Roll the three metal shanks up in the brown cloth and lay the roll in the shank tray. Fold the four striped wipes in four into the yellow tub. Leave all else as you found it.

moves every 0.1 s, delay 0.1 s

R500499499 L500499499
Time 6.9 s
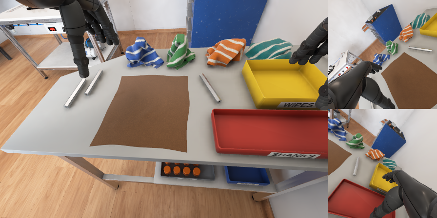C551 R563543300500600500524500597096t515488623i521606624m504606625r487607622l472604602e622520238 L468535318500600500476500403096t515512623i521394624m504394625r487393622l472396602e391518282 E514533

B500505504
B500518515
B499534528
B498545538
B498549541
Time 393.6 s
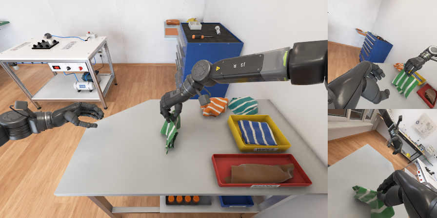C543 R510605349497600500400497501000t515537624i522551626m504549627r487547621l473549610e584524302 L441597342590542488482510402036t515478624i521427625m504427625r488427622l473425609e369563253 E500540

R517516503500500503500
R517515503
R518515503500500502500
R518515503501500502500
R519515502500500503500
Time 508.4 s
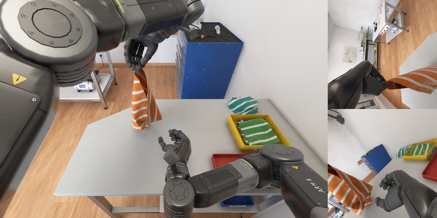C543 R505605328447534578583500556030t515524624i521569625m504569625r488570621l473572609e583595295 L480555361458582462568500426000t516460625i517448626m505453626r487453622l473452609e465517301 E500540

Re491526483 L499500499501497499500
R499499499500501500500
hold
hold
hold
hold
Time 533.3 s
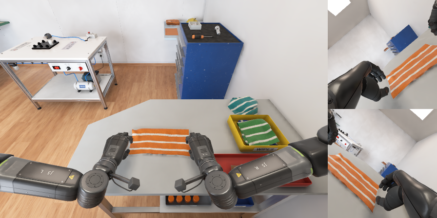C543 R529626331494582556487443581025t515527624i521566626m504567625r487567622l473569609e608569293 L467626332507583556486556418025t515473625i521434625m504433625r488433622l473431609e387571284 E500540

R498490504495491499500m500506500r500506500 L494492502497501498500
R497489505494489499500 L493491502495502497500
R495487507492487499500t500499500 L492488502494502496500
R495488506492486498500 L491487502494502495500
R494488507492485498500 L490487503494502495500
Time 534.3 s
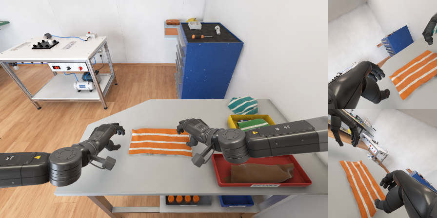C543 R523618337481594528447466577040t515520624i521575626m504574625r487575622l473577609e615547289 L459617334523589539487542410036t515478625i521428625m504428625r488427622l473425609e375558270 E500540

R487499508495484495500 L488489503494503494500
R485499508495484495500 L487489503494502494500
R484500508495484495500 L486490503495502495500
R484501508495483495500 L486490502495502495500
R483501509496483495500 L486490503494502494500
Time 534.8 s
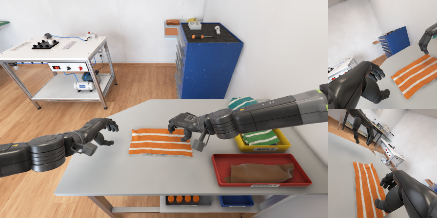C543 R517619340482597515427477564040t515520624i521575626m504574625r487575622l473577609e604534295 L454613335532590529487535407036t515478625i521428625m504428625r488427622l473425609e370554260 E500540

R483501508497483495500 L486490502494502494500
R484502507498484495500 L486490503495502494500
R485503506498484495500 L486490502495503494500
R486504506498485495500e465494509 L486489503495503493500
R487505505498485496500e472503509 L486489503495502492500
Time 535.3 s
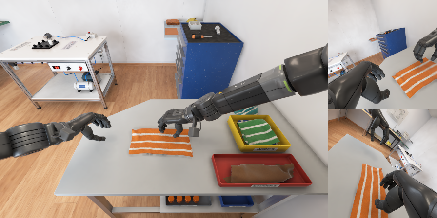C543 R508620344489599505408488538040t515520624i521575626m504574625r487575622l473577609e583522302 L446608336543588518486526404036t515478625i521428625m504428625r488427622l473425609e368550252 E500540

R489508504499485496500e478509509 L486489503495502491500e498499489
R489511504499486497500e480513509 L487489503495502491500e498502490
R489513504500487497500e482516509 L486489503495502491500e499503492
R489515503500486497500e483521510 L486489504495502490500e500504494
R490513503500487497500e487520508 L487490503496502490500e499505495
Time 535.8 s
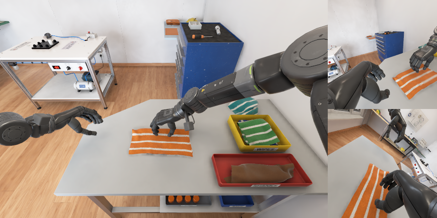C543 R502626347495600501401495514040t515520624i521575626m504574625r487575622l473577609e571526306 L439602338557582508486520403036t515478625i521428625m504428625r488427622l473425609e367550247 E500540

R492512502500490498500e490519507 L490491502497502492500
R496507501500494499500 L495493501498502495500
R499502500
hold
hold
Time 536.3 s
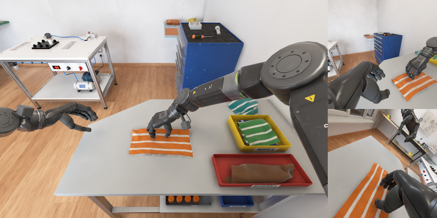C543 R499631348498600500400498501040t515520624i521575626m504574625r487575622l473577609e567534309 L435600339565576503485517402036t515478625i521428625m504428625r488427622l473425609e366551246 E500540

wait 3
L501498498
L502498498
R502498499
hold
R501499500
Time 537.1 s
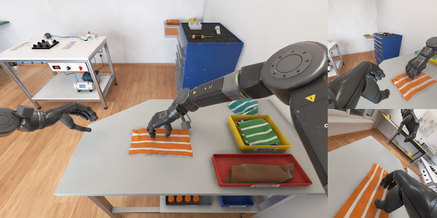C543 R499630348498600500400498501040t515520624i521575626m504574625r487575622l473577609e567534309 L435599339565576503485517403036t515478625i521428625m504428625r488427622l473425609e366551246 E500540

hold
hold
R501501499
R501504498e502506501
R501506498e504508501
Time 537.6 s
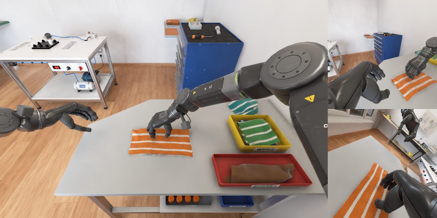C543 R499631348498600500400498501040t515520624i521575626m504574625r487575622l473577609e567534309 L435599339565576503485517403036t515478625i521428625m504428625r488427622l473425609e366551246 E500540

R501508499500501500500e505510501
R502509499
R501510499
R501510498
R501509498e503510501
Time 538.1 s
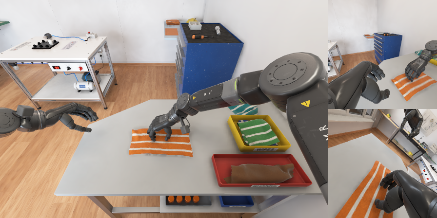C543 R499636348498600500400498502040t515520624i521575626m504574625r487575622l473577609e568539310 L435600339565576503485517402036t515478625i521428625m504428625r488427622l473425609e366551246 E500540

R501506499501501500500e505510501
R501505499
hold
hold
hold
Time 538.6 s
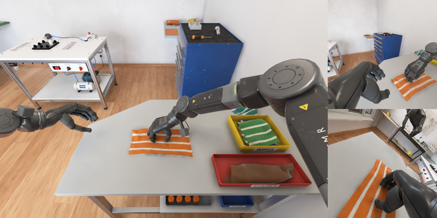C543 R499638348498600501400498503040t515519624i521575626m504574625r487575622l473577609e569542311 L435600339565576503485517403036t515478625i521428625m504428625r488427622l473425609e366551246 E500540

Ri500499500m500499500r500499500l500498500
R500503499t500505500i500494500m500495500r500495500l500494500
R499503499
R498503499i500494500m500495500r500495500l500494500e502508501
R497503498t500505500i500494500m500495500r500495500l500495500e503509501
R497503498i500494500m500495500r500495500l500495500e502509501
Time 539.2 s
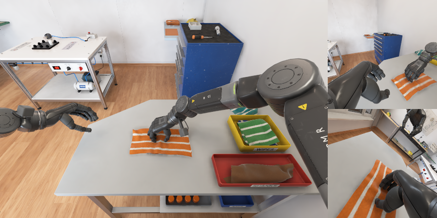C543 R499638348499600501400499503033t515521624i521570626m504570625r487570622l472572609e569542311 L435600339565576503485517403036t515478625i521428625m504428625r488427622l473425609e366551246 E500540

R497503498t500505500i500494500m500495500r500495500l500495500e500507501
R497503498t500505500i500494500m500495500r500495500l500495500e500507501
R497503498t500506500i500494500m500495500r500495500l500496500e500507501
R497503499t500506500i500493500m500495500r500495500l500496500e500508501
R498503499t501506500i500493500m500495500r500495500l500496500e501509501
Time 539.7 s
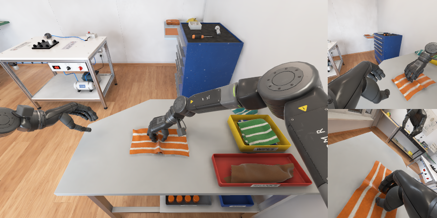C543 R497638348499600501400499503022t515525625i521561626m504562625r487562622l472564609e569544311 L435599339565576503485517403036t515478625i521428625m504428625r488427622l473425609e366551246 E500540

R498503499t500506500i500493500m500495500r500495500l500496500
R498503498t500506500i500493499m500495500r500494500l500496500
R498503498t500507500i500492498m500495500r500494500l500496500
R498503498t501507499m500495499r500494500l500496500e501508501
R498503499t501503499m500494500r500494500l500495500
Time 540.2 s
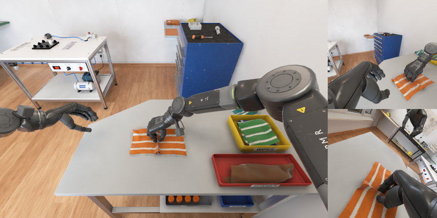C543 R495638348499600501400499503006t514531625i521550626m504554626r487553622l472557609e569545311 L435600339565576503485517403036t515478625i521428625m504428625r488427622l473425609e366551246 E500540

Rm500494499l501495500
Rt501505499i500499500m500499500l501495500
Rt501514496i499495498m500499498
Rt502522493i499491496m500497497
Rt503527491i498489495m500495497
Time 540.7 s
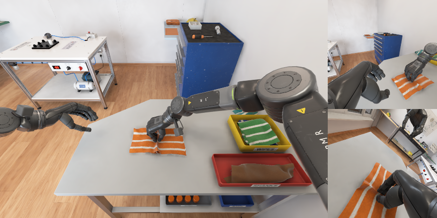C543 R494638348498600501400498503003t514531625i521548625m504550626r487547622l473550609e570546311 L435599339565576503485517403036t515478625i521428625m504428625r488427622l473425609e366551246 E500540

hold
hold
hold
Ri503487495m501494497
hold
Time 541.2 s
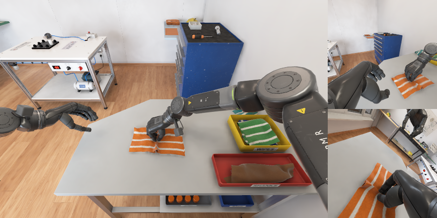C543 R494638348498600501400498503001t513534625i517550625m503551625r487547622l473549609e570546311 L435599339565576503485517403036t515478625i521428625m504428625r488427622l473425609e366551246 E500540

hold
R502503498t503525491m501493497
hold
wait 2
R502500498499500500500
R502497498
